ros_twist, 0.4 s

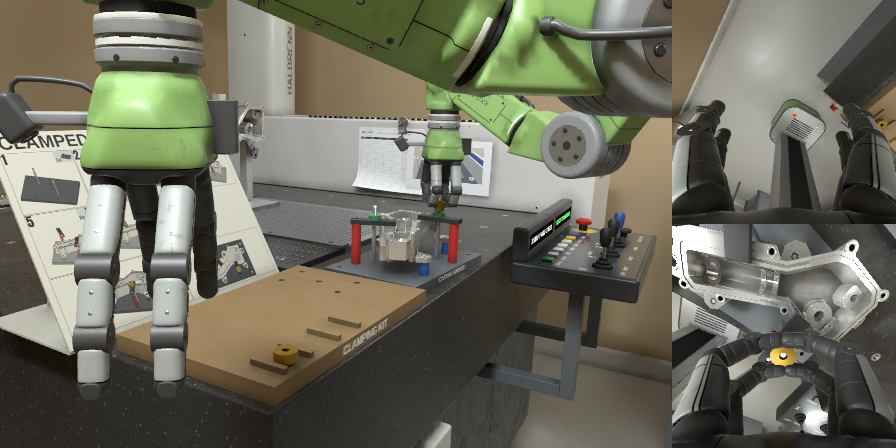R 444 -408 967, 1 0 -100, 47 -88 1, 0, tips 19 -6 129, 18 4 129, -18 6 129, -18 -5 129. L 414 397 1025, 0 0 -100, 49 -87 0, 126, tips 18 74 147, 18 -74 147, -18 -74 147, -18 74 147. Base. Camera 174 664 1157, 40 -89 -20, -91 -42 2

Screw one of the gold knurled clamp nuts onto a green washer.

right_twist: {linear: {x: 0.000, y: -0.002, z: -0.001}, angular: {x: -0.01, y: 0.00, z: 1.53}}
right_gripper: {position: 0.019}
right_thumb: {thumb_x: 0.000, thumb_y: -0.026, thumb_z: 0.007}
right_index: {index_x: 0.000, index_y: 0.035, index_z: 0.010}
right_middle: {middle_x: 0.000, middle_y: 0.028, middle_z: 0.009}
right_ring: {ring_x: 0.000, ring_y: -0.037, ring_z: 0.009}
left_twist: {linear: {x: 0.002, y: -0.001, z: 0.000}, angular: {x: 0.00, y: 0.00, z: 0.00}}
left_gripper: {position: 0.126}
left_thumb: {thumb_x: 0.000, thumb_y: 0.000, thumb_z: 0.000}
left_index: {index_x: 0.000, index_y: 0.000, index_z: 0.000}
left_middle: {middle_x: 0.000, middle_y: 0.000, middle_z: 0.000}
left_ring: {ring_x: 0.000, ring_y: 0.000, ring_z: 0.000}
cmd_vel: {linear: {x: 0.000, y: 0.000}, angular: {z: 0.000}}
